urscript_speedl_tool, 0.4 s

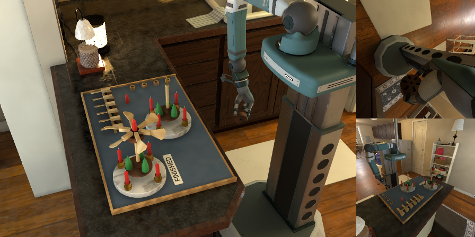R 272 1207 1440, -29 65 -71, 80 57 19, 35, tips 16 12 124, 15 80 125, 6 45 63. Base. Camera 2008, -1 65 76, 100 1 0

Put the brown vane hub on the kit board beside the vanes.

speedl(in_tool([0.056, -0.149, -0.150, -0.15, 0.23, -0.63]), a=5)
rq_move(204)
set_thumb([0.000, 0.000, 0.000])
set_index([0.000, 0.000, 0.000])
set_middle([0.000, 0.000, 0.000])
set_base([0.000, 0.000, 0.000])
